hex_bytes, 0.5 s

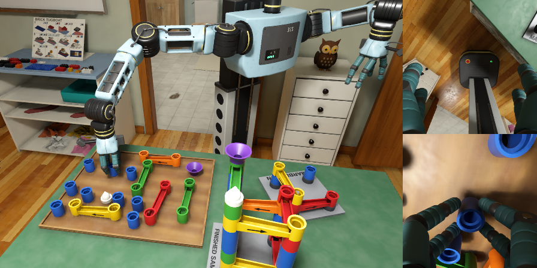R -300 617 724, 1 100 0, -19 0 98, 20, tips 18 -18 131, 19 18 131, -19 19 131, -19 -19 131. L 560 356 884, 0 100 0, -84 0 -54, 112, tips 19 66 131, 19 -66 131, -19 -66 131, -19 66 131. Base. Camera 661, 0 55 83, 100 -1 0

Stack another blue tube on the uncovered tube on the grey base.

7FE7FB812800800800E708008167FD80078D7FA8007EC7FA8008697F9800800800800800800000800800800800800800800800800800800800800800800
